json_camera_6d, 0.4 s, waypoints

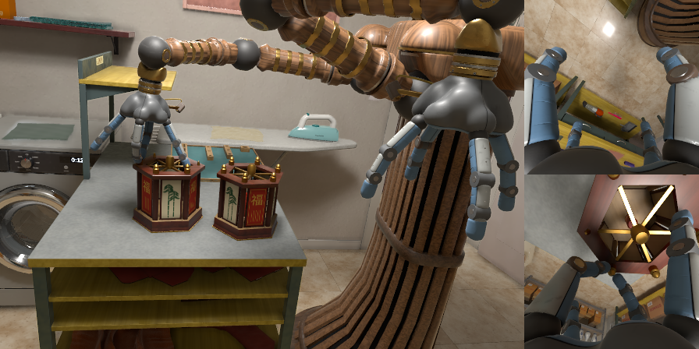R -339 -51 1101, -22 93 29, 3 31 -95, 14, tips 0 -17 176, 130 0 171, -1 17 176, -124 0 174. L 274 32 614, -11 94 33, -2 -33 94, 195, tips 0 110 179, 110 0 179, 0 -110 179, -110 0 179. Base. Camera 544, 10 -94 -33
{"right": {"position": [-0.339, -0.051, 1.101], "rotation": [0.974, 0.204, 0.095, 0.028, 0.306, -0.952], "gripper": 0.014, "thumb": [0.000, -0.017, 0.176], "index": [0.130, 0.000, 0.171], "middle": [-0.001, 0.017, 0.176], "ring": [-0.124, 0.000, 0.174]}, "left": {"position": [0.274, 0.032, 0.614], "rotation": [-0.994, -0.094, -0.057, -0.022, -0.334, 0.942], "gripper": 0.195, "thumb": [0.000, 0.110, 0.179], "index": [0.110, 0.000, 0.179], "middle": [0.000, -0.110, 0.179], "ring": [-0.110, 0.000, 0.179]}, "base": [0.000, 0.000, 0.000]}

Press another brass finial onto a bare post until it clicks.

{"right": {"position": [-0.333, -0.079, 1.092], "rotation": [0.974, 0.205, 0.095, 0.028, 0.306, -0.952], "gripper": 0.025, "thumb": [0.000, -0.022, 0.178], "index": [0.141, 0.000, 0.161], "middle": [-0.001, 0.022, 0.178], "ring": [-0.139, 0.000, 0.164]}, "left": {"position": [0.273, 0.032, 0.614], "rotation": [-0.994, -0.094, -0.057, -0.022, -0.334, 0.942], "gripper": 0.195, "thumb": [0.000, 0.110, 0.179], "index": [0.110, 0.000, 0.179], "middle": [0.000, -0.110, 0.179], "ring": [-0.110, 0.000, 0.179]}, "base": [0.000, 0.000, 0.000]}
